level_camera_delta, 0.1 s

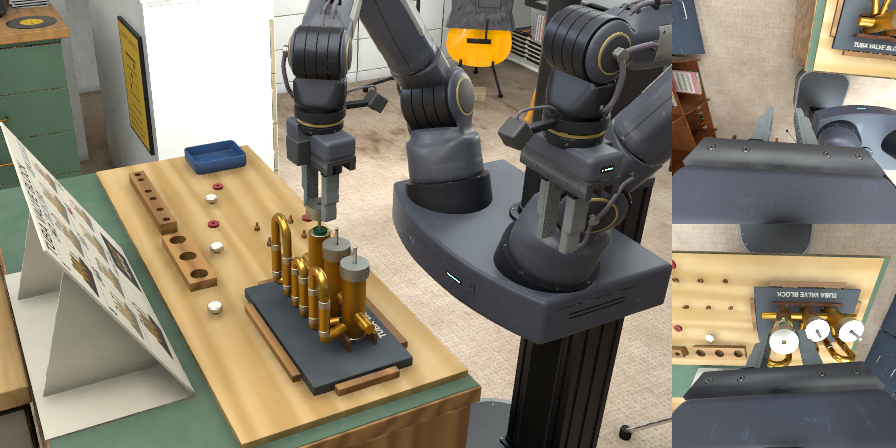R -19 536 1030, -1 100 0, 53 0 -85, 39. L 259 459 813, 0 100 0, -44 0 90, 29. Base. Camera 1583, 0 48 88, 100 -1 0

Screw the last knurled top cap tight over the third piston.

R500504499500500499492 L500500500500500500500 B500500500
